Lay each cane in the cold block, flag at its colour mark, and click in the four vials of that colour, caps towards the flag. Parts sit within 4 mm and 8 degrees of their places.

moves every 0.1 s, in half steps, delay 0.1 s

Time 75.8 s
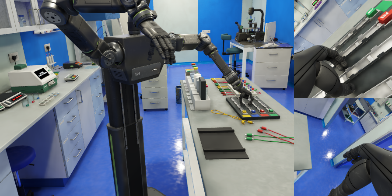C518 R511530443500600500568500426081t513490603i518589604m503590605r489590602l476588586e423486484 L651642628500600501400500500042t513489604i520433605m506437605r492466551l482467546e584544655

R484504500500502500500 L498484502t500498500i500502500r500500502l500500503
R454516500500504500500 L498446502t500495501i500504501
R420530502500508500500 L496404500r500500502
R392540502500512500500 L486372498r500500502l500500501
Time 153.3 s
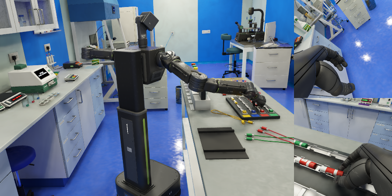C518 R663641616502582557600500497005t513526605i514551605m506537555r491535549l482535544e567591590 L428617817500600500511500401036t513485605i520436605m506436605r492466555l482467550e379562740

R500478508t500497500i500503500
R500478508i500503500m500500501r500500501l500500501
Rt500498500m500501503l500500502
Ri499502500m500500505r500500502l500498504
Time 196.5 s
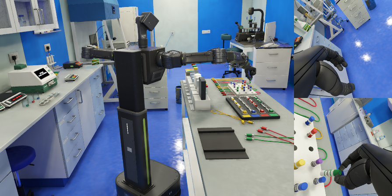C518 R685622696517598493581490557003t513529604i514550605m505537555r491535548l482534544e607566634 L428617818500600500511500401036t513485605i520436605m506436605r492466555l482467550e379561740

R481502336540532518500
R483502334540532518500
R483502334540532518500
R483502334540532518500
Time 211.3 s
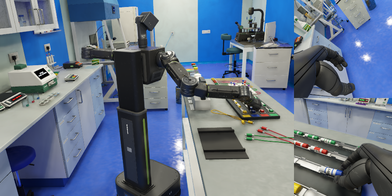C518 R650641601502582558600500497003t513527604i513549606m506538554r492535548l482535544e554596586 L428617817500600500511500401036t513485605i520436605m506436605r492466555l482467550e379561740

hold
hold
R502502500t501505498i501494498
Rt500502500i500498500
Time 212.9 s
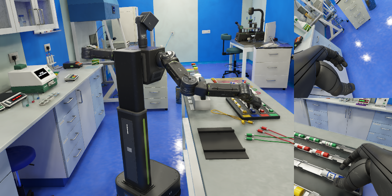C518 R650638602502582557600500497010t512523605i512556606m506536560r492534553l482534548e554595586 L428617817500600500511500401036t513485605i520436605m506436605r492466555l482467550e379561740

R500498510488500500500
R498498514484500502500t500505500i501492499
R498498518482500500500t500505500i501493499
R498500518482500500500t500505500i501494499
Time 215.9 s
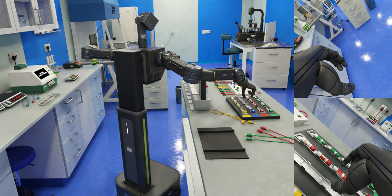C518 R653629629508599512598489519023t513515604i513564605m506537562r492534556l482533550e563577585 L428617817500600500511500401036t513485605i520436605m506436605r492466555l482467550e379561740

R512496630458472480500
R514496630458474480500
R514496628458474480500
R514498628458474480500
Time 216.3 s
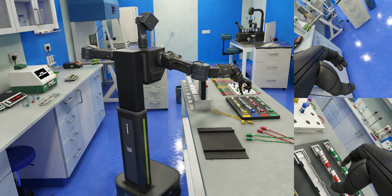C518 R655628645516598494593486534023t513515604i513564605m506537562r492534556l482533550e572576590 L428617817500600500511500401036t513485605i520436605m506436605r492466555l482467550e379561740

R512496628458472480500
R512498628458472482500
R510498626458472482500
R512498626458472482500
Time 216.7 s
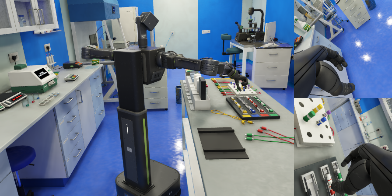C518 R658628667530592474585488552023t513515604i513564605m506537562r492534556l482533550e590572604 L428617817500600500511500401036t513485605i520436605m506436605r492466555l482467550e379561740

R510500626458472482500
R510498626458472480500
R510500626458474480500e568488624
R510504622460474482500e558490628
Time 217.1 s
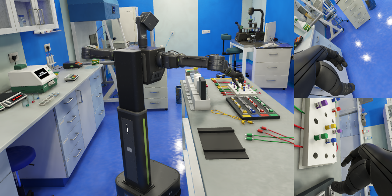C518 R661627685543580459575493566023t513515604i513564605m506537562r492534556l482533550e602571622 L428617818499600500511500401036t513485605i520436605m506436605r492466555l482467550e379561740

R508520604468478486500e544494616
R506536578478484490500
R504536548
hold
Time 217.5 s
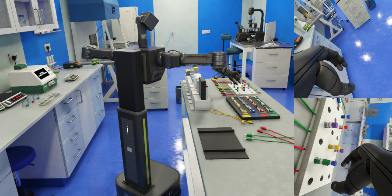C518 R662630701553569452567500574023t513515604i513564605m506537562r492534556l482533550e608571637 L428617818499600500511500401036t513485605i520436605m506436605r492466555l482467550e379561740

hold
hold
hold
hold
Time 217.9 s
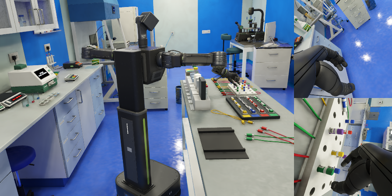C518 R663633703554568452566500575023t513515604i513564605m506537562r492534556l482533550e608571639 L428617818500600500511500401036t513485605i520436605m506436605r492466555l482467550e379561740

hold
R498498498
R498498496
hold
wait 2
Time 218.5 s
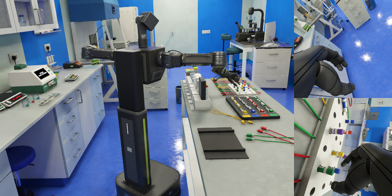C518 R663633703554569452566500575023t513515604i513564605m506537562r492534556l482533550e608571639 L428617818500600500511500401036t513485605i520436605m506436605r492466555l482467550e379561740

R498512498t500503500i500498500
R498526498t500509500i500492500
R498534498t500512500i500489500
R498530498t500511500i500489500
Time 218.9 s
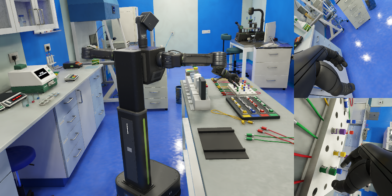C518 R662635703554568452566500575016t513520604i513560605m506537562r492534556l482533550e608572639 L428617818500600500511500401036t513485605i520436605m506436605r492466555l482467550e379561740

R498520498t500501500i500498500
Rt501506498i501494498m500500498r500500498l500500499
Rt500503500i500496500m499500500r499500500l500500501
Ri500497500r499500500l500500501
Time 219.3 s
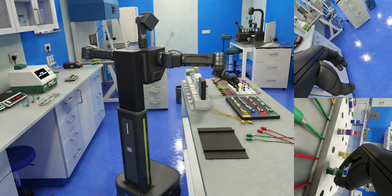C518 R662638703554568452566500575004t513528604i513551605m505537561r492534555l482533550e608573640 L428617818500600500511500401036t513485605i520436605m506436605r492466555l482467550e379561740

R500500498t500499500i500501500r500500501
Rt501505498i501496498m500500498r500500498l500500498
Rl501500498
Rt501507498i501494498
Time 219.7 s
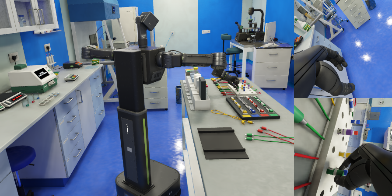C518 R662638702554569452566500575003t513528604i513551605m505537561r491534554l482533549e608573640 L428617818500600500511500401036t513485605i520436605m506436605r492466555l482467550e379561740

R498494498m500500497r500500498l501500498
R498472498r500500498
R500444494500502500500m500500497r500500498l500500498
R504414478508508502500m500500497r500500498l500500498
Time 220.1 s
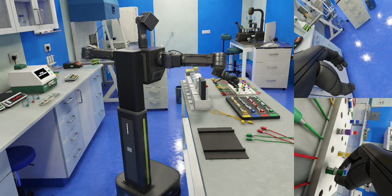C518 R663635702554569452566500575003t513528604i514550604m505537558r491534552l482533547e608572639 L428617818500600500511500401036t513485605i520436605m506436605r492466555l482467550e379561740

R506402452518514508500
R512418414528522512500m500500498r500500498l501501498
R516446382534528514500
R518474360538530516500
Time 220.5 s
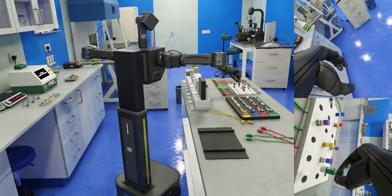C518 R663624695548575454572496570003t513528604i514550604m505537555r492534550l482533545e606570631 L428617818500600500511500401036t513485605i520436605m506436605r492466555l482467550e379561740

R521490350538532516500m500500499r500501499l500501499
R521496346540532516500
R521500344540532516500
R521500344540532516500e422518410
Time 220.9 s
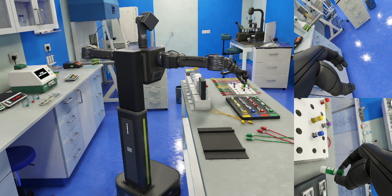C518 R666622673534587464583490555003t513528604i514550604m505537554r492534549l482535544e597571613 L428617818500600500511500401036t513485605i520436605m506436605r492466555l482467550e379561740

R521500342540532516500e426522420
R521500344540532516500i500495499r500501499e430524432
R521502344540532516500e434520442
R521502344538532516500e442518454
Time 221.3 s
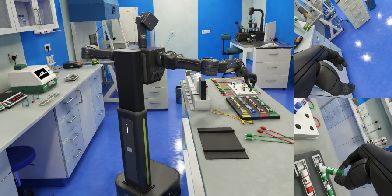C518 R669623650521595479592488538003t513528604i513551605m505537554r492535548l482535544e586574600 L428617817500600500511500401036t513485605i520436605m506436605r492466555l482467550e379561740

R521500344538532516500e452516464
R521500344540534516500e464516474
R521502344540534516500e472516482
R521502344540532516500
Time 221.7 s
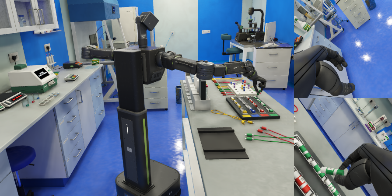C518 R673623624509600499598492517003t513529604i513551605m505537554r492535548l482535544e577577593 L428617817500600500511500401036t513485605i520436605m506436605r492466555l482467550e379561740

R519508348538532516500
R514532372534528514500
R510556402528524512500
R506566440518516508500t501505499i501493498
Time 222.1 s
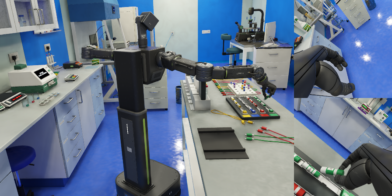C518 R675627604501598518600498501003t513529604i513551605m505537554r492535548l482535544e577579593 L428617817500600500511500401036t513485605i520436605m506436605r492466555l482467550e379561740

R504564468
R502554488504504500500
R500546496
R498538500
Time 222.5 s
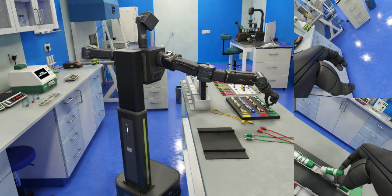C518 R676636600501597523600500497003t513528604i513550605m505537554r492535548l482535544e579580595 L428617817500600500511500401036t513485605i520436605m506436605r492466555l482467550e379561740

R498530500
R498520502
hold
R500504502
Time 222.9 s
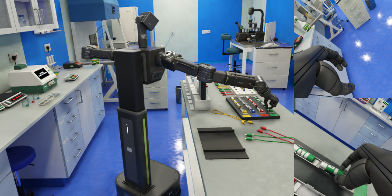C518 R675640600501597522600500497003t513528604i513550605m505537554r492535548l482535544e580581596 L428617817500600500511500401036t513485605i520436605m506436605r492466555l482467550e379561740

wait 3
Rt500506498
hold
R500500502
R498500504
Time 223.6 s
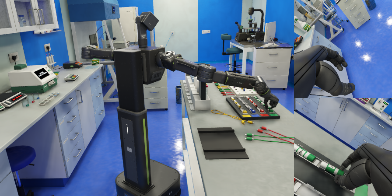C518 R676640600501597522600500497003t513528604i513550605m505537554r492535548l482535544e580581596 L428617817500600500511500401036t513485605i520436605m506436605r492466555l482467550e379561740

hold
hold
hold
hold
R500502500t500503499i501497499
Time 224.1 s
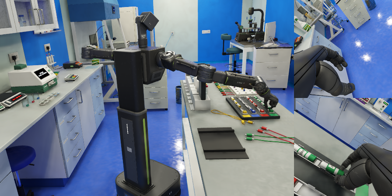C518 R675641600501597522600500497003t513528604i513550605m505537554r492535548l482535544e580581596 L428617817500600500511500401036t513485605i520436605m506436605r492466555l482467550e379561740

Rt499500500i500499500
Rt500499500i500501500
R500498502t500498500i499502500
R500488504t501498500i500502500
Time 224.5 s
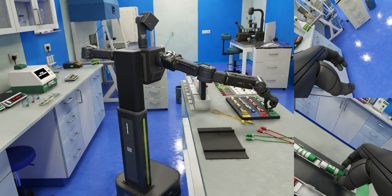C518 R676641600501597522600500497005t513527604i513552605m505537554r492535548l482535544e580581596 L428617817500600500511500401036t513485605i520436605m506436605r492466555l482467550e379561740

R498478506t500498500
R498478506i500502500m500500502r500500501l500500501
R498484504t500498500m500498503r500499504l500499503
Ri500502500m500498504r500499503
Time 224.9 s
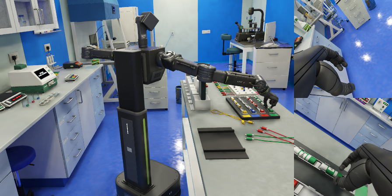C518 R676638601501597522600500497008t513525604i513554605m505537556r492535549l482534545e579581595 L428617817500600500511500401036t513485605i520436605m506436605r492466555l482467550e379561740

Rm500498504
Rm500500502r500500502l501499503
Ri499501500m500500502
Rt499502500i499498500m500502503r500499504l500499503
